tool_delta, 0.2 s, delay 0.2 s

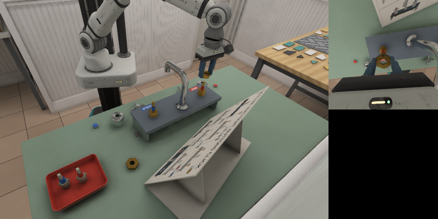R 196 408 671, 0 100 -1, -86 0 -51, 40. Camera 1414, 3 68 73, 100 -5 0

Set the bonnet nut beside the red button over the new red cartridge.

R502500557499500475497
